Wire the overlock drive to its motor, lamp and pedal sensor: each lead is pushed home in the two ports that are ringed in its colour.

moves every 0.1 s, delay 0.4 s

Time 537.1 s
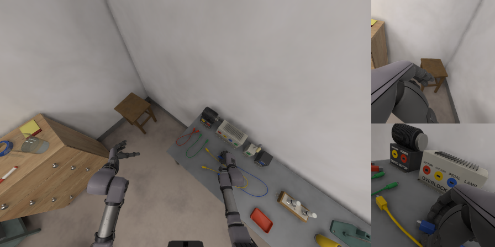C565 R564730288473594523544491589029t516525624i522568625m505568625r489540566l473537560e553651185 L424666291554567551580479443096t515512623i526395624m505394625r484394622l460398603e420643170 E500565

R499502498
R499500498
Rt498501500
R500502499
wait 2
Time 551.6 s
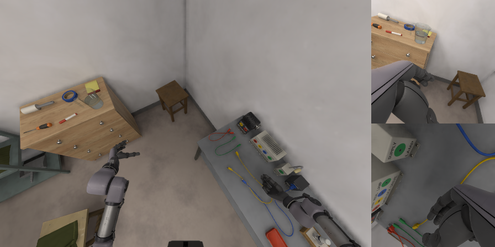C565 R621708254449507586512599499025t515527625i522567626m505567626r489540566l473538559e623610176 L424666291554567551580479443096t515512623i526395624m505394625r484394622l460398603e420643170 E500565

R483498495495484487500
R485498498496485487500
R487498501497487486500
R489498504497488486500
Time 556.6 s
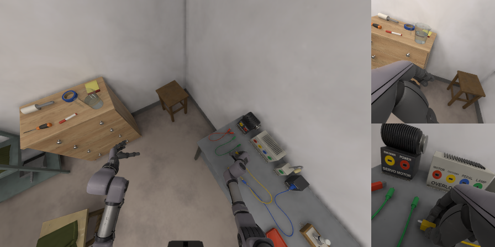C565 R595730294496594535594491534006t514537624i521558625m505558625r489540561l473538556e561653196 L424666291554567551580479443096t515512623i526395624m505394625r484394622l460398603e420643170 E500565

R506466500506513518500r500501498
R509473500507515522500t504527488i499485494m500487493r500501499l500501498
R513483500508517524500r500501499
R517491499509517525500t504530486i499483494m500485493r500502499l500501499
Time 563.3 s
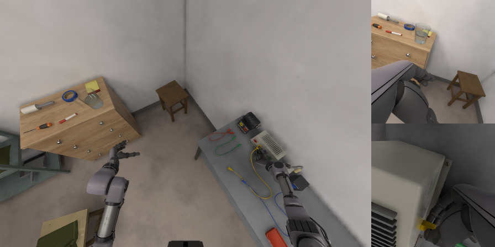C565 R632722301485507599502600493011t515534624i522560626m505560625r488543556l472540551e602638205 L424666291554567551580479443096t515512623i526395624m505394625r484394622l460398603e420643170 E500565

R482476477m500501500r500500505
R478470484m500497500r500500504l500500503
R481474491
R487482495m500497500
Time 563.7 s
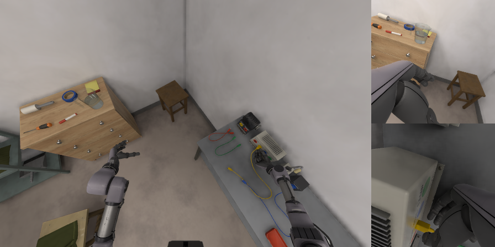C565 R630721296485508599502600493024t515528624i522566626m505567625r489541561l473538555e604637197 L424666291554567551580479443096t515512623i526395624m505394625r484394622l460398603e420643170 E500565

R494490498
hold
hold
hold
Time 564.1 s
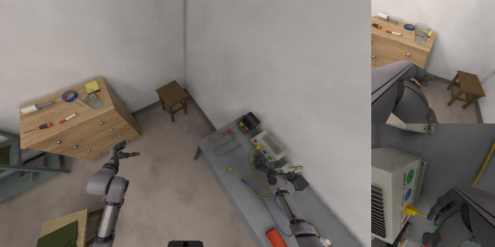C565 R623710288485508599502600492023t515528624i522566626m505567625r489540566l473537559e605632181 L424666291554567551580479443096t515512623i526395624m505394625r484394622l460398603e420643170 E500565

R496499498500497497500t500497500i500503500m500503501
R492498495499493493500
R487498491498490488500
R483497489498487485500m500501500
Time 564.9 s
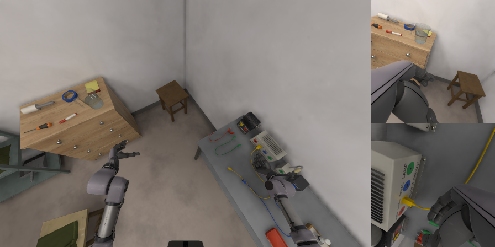C565 R618707286477511597513599492028t515526624i522568626m505568626r489540566l473537559e604631176 L424666291554567551580479443096t515512623i526395624m505394625r484394622l460398603e420643170 E500565

R487497492499489488500
R492498495499493493500
R496499498500497497500
R498500500500499499500
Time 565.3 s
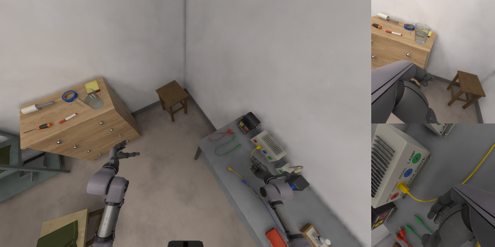C565 R608706280459523588540591494028t515525624i522568626m505568626r489540566l473537559e601631170 L424666291554567551580479443096t515512623i526395624m505394625r484394622l460398603e420643170 E500565

hold
hold
B500499498
B499492489
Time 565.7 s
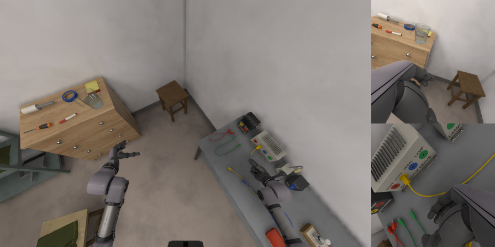C565 R604705278453531583552585498028t515525624i522568626m505569626r489540566l473537559e599631167 L424666291554567551580479443096t515512623i526395624m505394625r484394622l460398603e420643170 E500565

B496480472
B493468456
B492463448
B493466452
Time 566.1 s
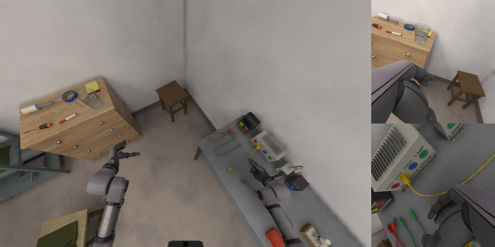C565 R604705278453531583552585498028t515525624i522568626m505569626r489540566l473537559e599631167 L424666291554567551580479443096t515512623i526395624m505394625r484394622l460398603e420643170 E500565

B495477467
B498490486
hold
hold
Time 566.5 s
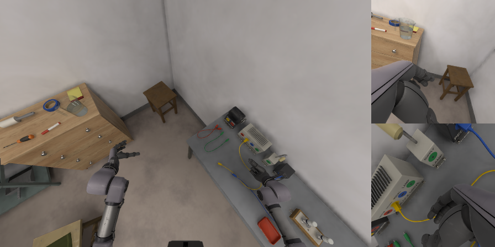C565 R604705278453531583552585498028t515525624i522568626m505569626r489540566l473537559e599631167 L424666291554567551580479443096t515512623i526395624m505394625r484394622l460398603e420643170 E500565

hold
hold
hold
hold
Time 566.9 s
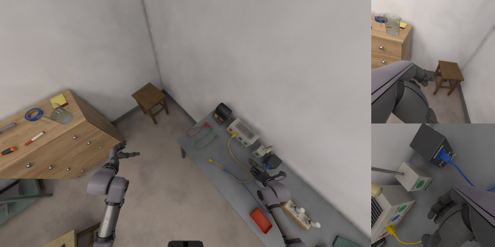C565 R604705278453531583552585498028t515525624i522568626m505569626r489540566l473537559e599631167 L424666291554567551580479443096t515512623i526395624m505394625r484394622l460398603e420643170 E500565

R497500498500496496500
R494500496500492492500
R489501494499487487500
R485501492499482482500
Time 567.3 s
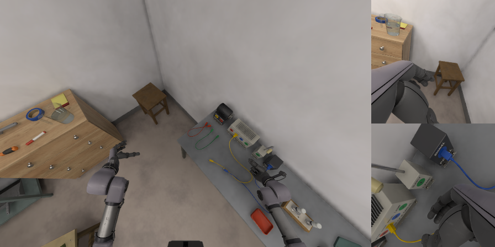C565 R604705278453531583552585498028t515525624i522568626m505569626r489540566l473537559e599631167 L424666291554567551580479443096t515512623i526395624m505394625r484394622l460398603e420643170 E500565

R483501491499480480500
R482501491499479479500
R481500491499478478500
R480500491499478477500
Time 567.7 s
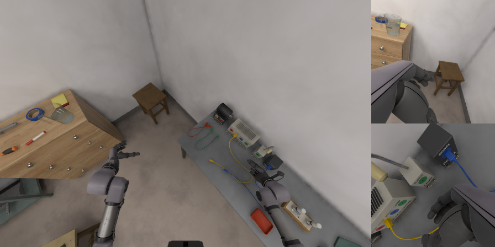C565 R601706276448537577561579504028t515525624i522568626m505569626r489540566l473537559e597631166 L424666291554567551580479443096t515512623i526395624m505394625r484394622l460398603e420643170 E500565

R480501490499478478500
R479502490499478479500
R479503490498478478500
R478503490499477477500
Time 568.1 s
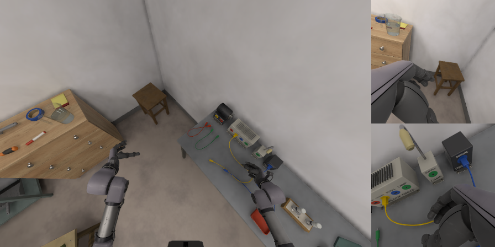C565 R593707272441556558578557525028t515525624i522568626m505569626r489540566l473537559e591633163 L424666291554567551580479443096t515512623i526395624m505394625r484394622l460398603e420643170 E500565

R478505489499478478500
R476509488499478478500
R476516489499481481500
R477522489499483484500
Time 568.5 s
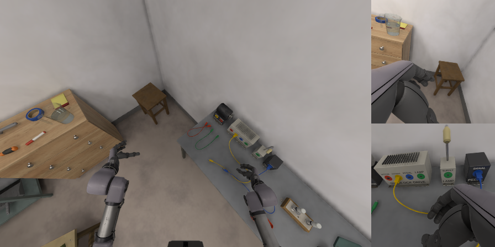C565 R585708266447576538581531550028t515525624i522568626m505569626r489540566l473537559e580636159 L424666291554567551580479443096t515512623i526395624m505394625r484394622l460398603e420643170 E500565

R482521491499488489500
R489516493500493494500
R495509497
R499504498500499499500
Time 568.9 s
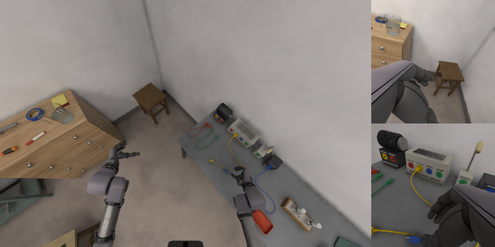C565 R576713261465591522568508573028t515525624i522568626m505569626r489540566l473537559e564638157 L424666291554567551580479443096t515512623i526395624m505394625r484394622l460398603e420643170 E500565

R500500500
hold
R500501501
R501505507
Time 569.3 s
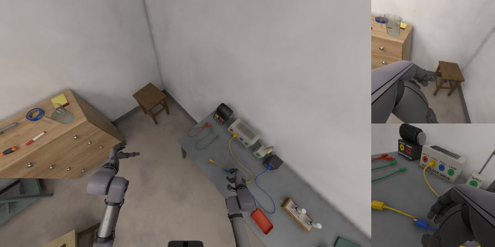C565 R570720258473594518559502581028t515525624i522568626m505569626r489540566l473537559e556640158 L424666291554567551580479443096t515512623i526395624m505394625r484394622l460398603e420643170 E500565

R501510514500498500500
R501516516
R501519513500498500500
R500518507
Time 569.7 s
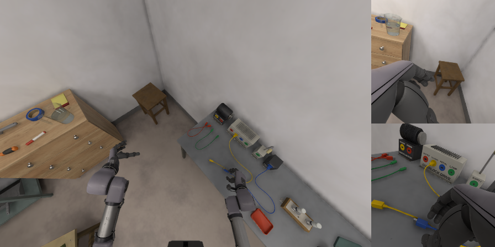C565 R570720259473595518559502581028t515525624i522568626m505569626r489540566l473537559e556640158 L424666291554567551580479443096t515512623i526395624m505394625r484394622l460398603e420643170 E500565

R500515502
R500509500
hold
hold
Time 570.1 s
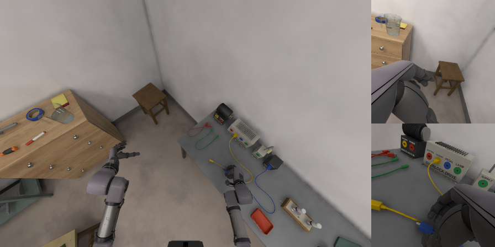C565 R571727264472595517556502583028t515525624i522568626m505569626r489540566l473537559e557644165 L424666291554567551580479443096t515512623i526395624m505394625r484394622l460398603e420643170 E500565

hold
R499503497t500504500i500496500m500498501
R499503496t500505500i499494500m500497501
Rt500505500
Rt500505500i499494500m500496501
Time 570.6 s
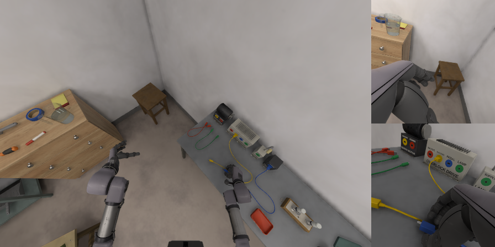C565 R571730265473595518556501583027t515525624i522568626m505567624r489540566l473537559e557645167 L424666291554567551580479443096t515512623i526395624m505394625r484394622l460398603e420643170 E500565

R498503496t500504500i499494500m500496501
Rt500504500i499494500m500496501
Rt500504500i499493500m500495500
Rt499500500i500498499m500495500
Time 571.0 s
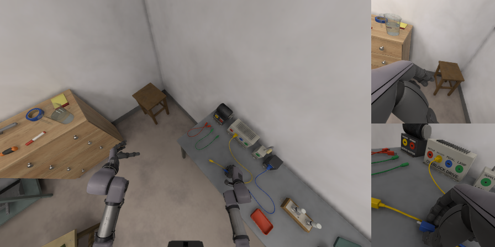C565 R571730265473595518556501583019t515530624i522563626m505565625r489540566l473537559e557645167 L424666291554567551580479443096t515512623i526395624m505394625r484394622l460398603e420643170 E500565

Ri500499499m500495500
Rm500495500
Rm500495500
Rt500501500m500495500
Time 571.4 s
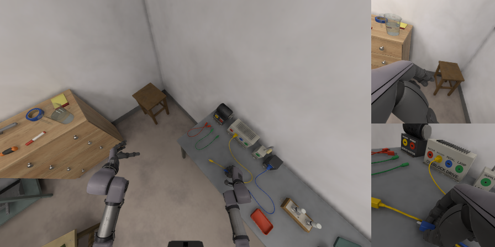C565 R571730265473595518556501583011t515533625i521558627m505561625r489540566l473537559e557645167 L424666291554567551580479443096t515512623i526395624m505394625r484394622l460398603e420643170 E500565

Rm500495500
Rt501510497i500496498m500496498
Rt503525491i499488496m500490495r500500497l500500498
Rt505537483i499482493m500484491
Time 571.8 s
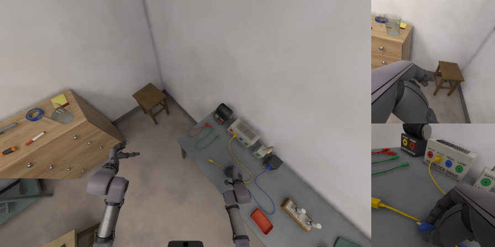C565 R571730265473595518556501583011t515532625i521557625m505557625r489540566l473537559e557645167 L424666291554567551580479443096t515512623i526395624m505394625r484394622l460398603e420643170 E500565

R499502496499501501500t505538481i498481492m500482490r500500497l500500497
R497495494499503504500r500500497
R495485493499506507500r500500497l500500498
R493471493499510512500t505534484i499482492m500483491l500500498
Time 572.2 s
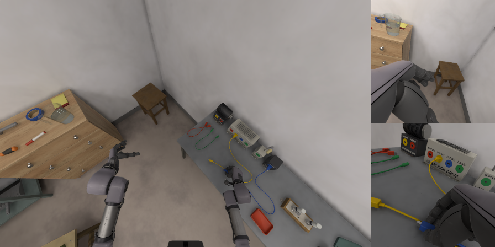C565 R571730265473595518556501583007t515534624i521556625m505556625r489540565l473538558e557645167 L424666291554567551580479443096t515512623i526395624m505394625r484394622l460398603e420643170 E500565

R493463494499513517500t503527489i499485494m500487494r500500497l500500498
R497466499499516521500l500501498
R502476507499518523500t504531486i499483493m500484492r500501497l500501498
R506486515499519524500t504530487i499484493m500485492l500501498
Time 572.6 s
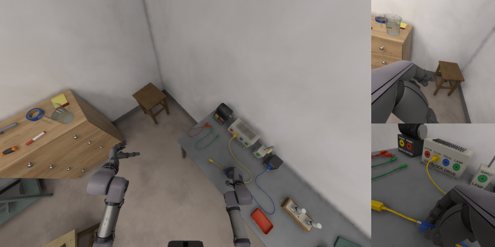C565 R569725263467593519561506579006t515535624i521556625m505556625r489540561l473537556e556643164 L424666291554567551580479443096t515512623i526395624m505394625r484394622l460398603e420643170 E500565

R509493520499519524500t504528489i499485494m500486493r500501498l500501498
R512499523499520524500r500501499
R514502524498520524500r500501499l500501499
R514504525498519524500
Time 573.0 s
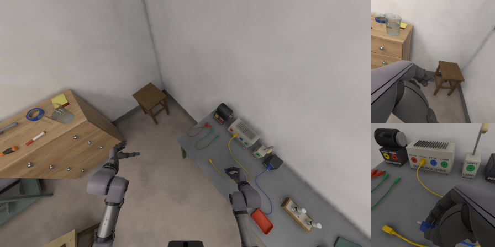C565 R568712264446579529573528562006t514535624i521556626m505556626r488541558l473538553e561640159 L424666291554567551580479443096t515512623i526395624m505394625r484394622l460398603e420643170 E500565

R513504525499519524500t504530487i499484493m500485492r500501499l500501499
R512504524499520524500
R512504524499520524500t505533484i499482492m500483491
R512504525499519524500t504532486i499483493m500484492
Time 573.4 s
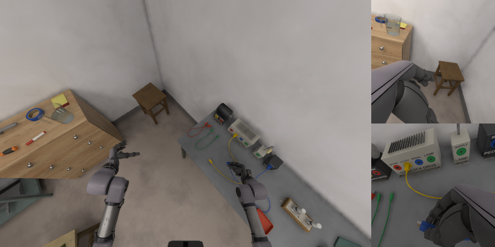C565 R572711274432557546573556539007t514535625i521557626m505557626r488542556l472539551e572642165 L424666291554567551580479443096t515512623i526395624m505394625r484394622l460398603e420643170 E500565

R512504525498519524500t504528488i499485494m500486493
R512505526498520524500
R513506526498520524500t504531486i499483493m500484492
R514509527499519523500t505534483i498481492m500482490
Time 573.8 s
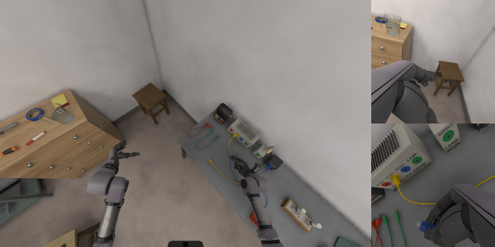C565 R577712286432532565557580520006t514535624i521556626m505556626r488543555l472540551e580643174 L424666291554567551580479443096t515512623i526395624m505394625r484394622l460398603e420643170 E500565

R517512527499518522500t504531486i499483493m500484492
R519515524499514517500t505534483i498481492m500482490
R520518521499510513500t506537480i498479490m500481489
R519518518499507509500
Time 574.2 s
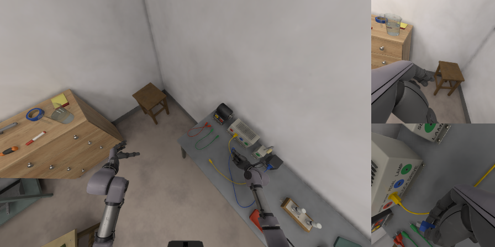C565 R583714297446511583528596505006t514535625i521557626m505557626r488543555l472540551e583645183 L424666291554567551580479443096t515512623i526395624m505394625r484394622l460398603e420643170 E500565

R518516516499506506500t506537481
R516510513499503503500
R512504510499501501500
R506503504
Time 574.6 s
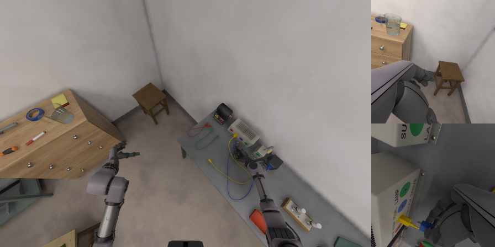C565 R592720307461500592505600502006t514536624i521557626m505557626r488543555l472540551e586647197 L424666291554567551580479443096t515512623i526395624m505394625r484394622l460398603e420643170 E500565

hold
R500502498
R500502498
hold
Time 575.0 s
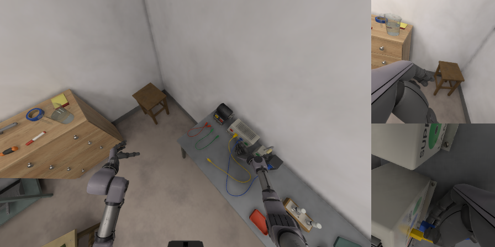C565 R598723313465500594500600501006t515535624i521556626m505555626r488543555l472540551e588646208 L424666291554567551580479443096t515512623i526395624m505394625r484394622l460398603e420643170 E500565

R501502499502500498500
R502502499502500497500
R503502500
R503501500t503538480i498480491m500484490
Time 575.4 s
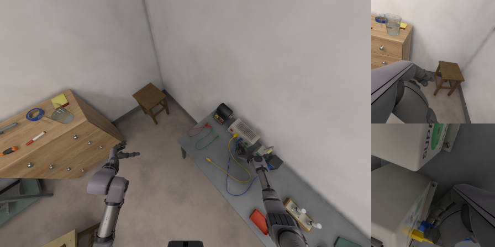C565 R598723313465500594500600500006t515535625i521556626m505555625r488543555l472540551e588646208 L424666291554567551580479443096t515512623i526395624m505394625r484394622l460398603e420643170 E500565

R504501501t505538480m500483490
R505500503
hold
hold
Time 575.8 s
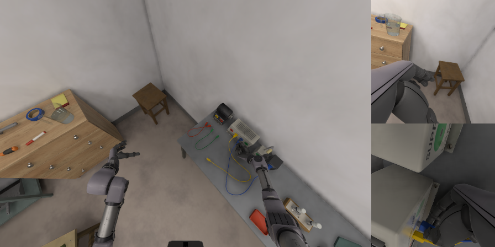C565 R599723314466500594502600500006t515534625i521556625m505554625r488543555l472540551e588646209 L424666291554567551580479443096t515512623i526395624m505394625r484394622l460398603e420643170 E500565

R505499502
R505499502502500498500
hold
hold
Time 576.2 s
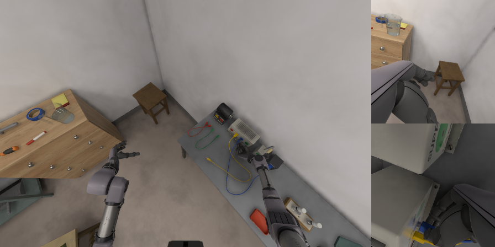C565 R600723314466501594501600500006t515533625i521555625m505553626r488543555l472540551e589646210 L424666290554567551580479443096t515512623i526395624m505394625r484394622l460398603e420643170 E500565

R504498505
R507497507
R508496509
R509495510
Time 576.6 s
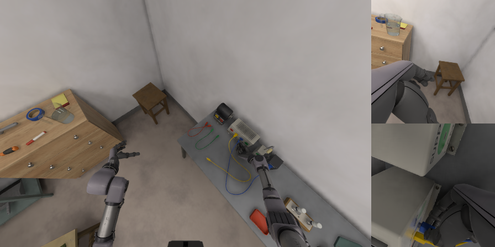C565 R600723314466500594502600501006t514533625i521555625m505554626r488543555l472540551e589646210 L424666291554567551580479443096t515512623i526395624m505394625r484394622l460398603e420643170 E500565

R508496510
R507497508
R507496507
R507495507
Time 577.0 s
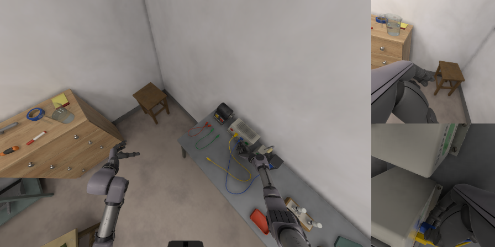C565 R601723315466500594502600500006t514534624i521555625m505554626r488543555l472540551e589645211 L424666290554567551580479443096t515512623i526395624m505394625r484394622l460398603e420643171 E500565

R506494507
R506493508
R505494509
R504496509
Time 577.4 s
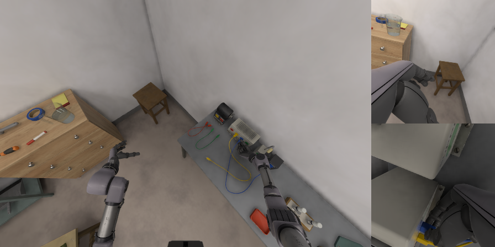C565 R602723315465501594502600500006t513534624i521555625m505554626r488543555l472540551e590645212 L424666290554567551580479443096t515512623i526395624m505394625r484394622l460398603e420643171 E500565

R503498505
R501500501
R499501499
R498502498
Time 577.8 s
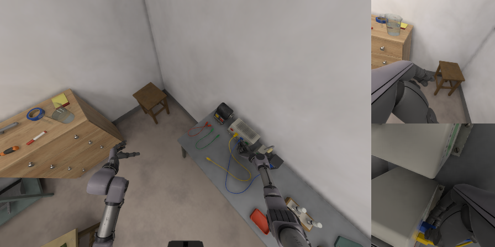C565 R601723315465500594502600500006t513534624i521555625m505555626r488543555l472540551e590645212 L424666290554567551580479443096t515512623i526395624m505394625r484394622l460398603e420643171 E500565

R498502498
hold
hold
R499501499t502521493i499490496m500491495
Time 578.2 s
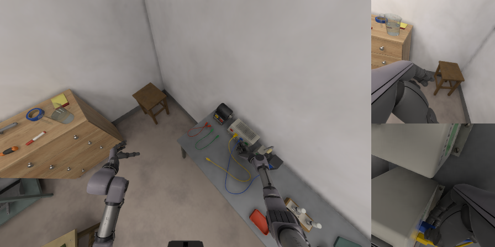C565 R601723315466500594503600501006t514534624i521555625m505554626r488543555l472540551e589645211 L424666291554567551580479443096t515512623i526395624m505394625r484394622l460398603e420643170 E500565

R500501500t499500500i500499500m500499500
Rt500499500i500501500m500501500
R499501499
R499500499t500501499i500501499m500502499
R499499497t500500499i500501500m500503500
R500499490t500497499i501505500m500507499r500500501
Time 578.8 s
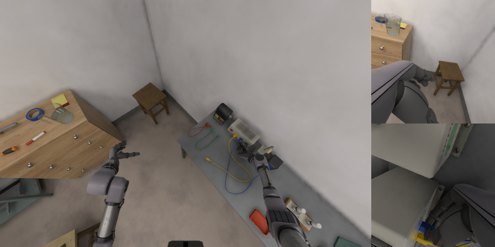C565 R601723315466500594503600501008t514532625i521556626m505554626r488543555l472540551e589645211 L424666291554567551580479443096t515512623i526395624m505394625r484394622l460398603e420643170 E500565

R501499482t501494500i501509500m500513499r500498505l500499504
R498493473t501496500i501510499m500513498r500497506l501497505
R492486466t501499500i501506499m500512498r500497507l501498506
R484477470i500501500m500509499r500499506l500499505
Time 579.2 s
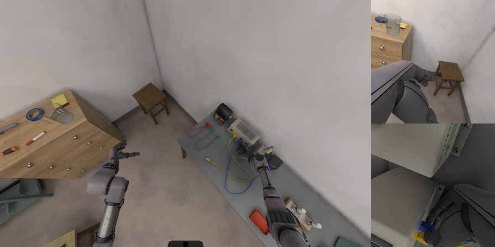C565 R601723315466500594503600501011t514531624i521558626m505556626r488543555l472540551e589646210 L424666291554567551580479443096t515512623i526395624m505394625r484394622l460398603e420643170 E500565

R480469481501500500500i500498500m500500501l500500504
R483472488501501500500m500496501
R488481490m500495501r500500501
R494490495m500496500
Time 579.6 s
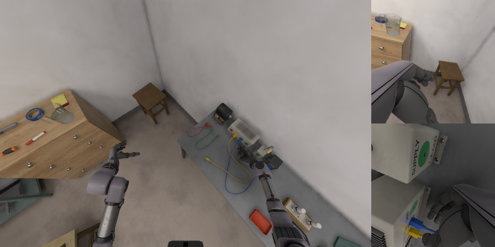C565 R599718304466500594503600501027t515527624i522568625m505569624r489540562l473538556e591645198 L424666290554567551580479443096t515512623i526395624m505394625r484394622l460398603e420643170 E500565

R498496499
Rt500501500
hold
hold
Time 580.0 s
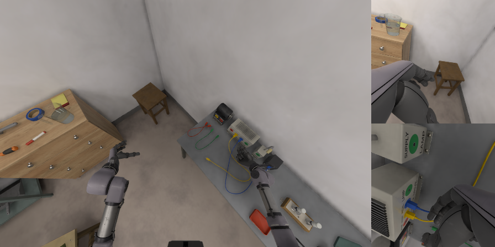C565 R593709299467500594503600501024t515528624i522566625m505567625r489540565l473538559e590643184 L424666291554567551580479443096t515512623i526395624m505394625r484394622l460398603e420643170 E500565

hold
R494494500501497497500
R488487500501493493500
R480479499501488488500
R475471499502485484500
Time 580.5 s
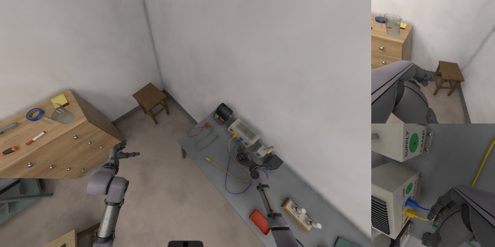C565 R593708299467500594503600502022t515528624i522566625m505565625r489540566l473538559e590643183 L424666291554567551580479443096t515512623i526395624m505394625r484394622l460398603e420643170 E500565

R472465499503483480500
R473461498503483477500
R478461497503485476500
R484462495504487475500
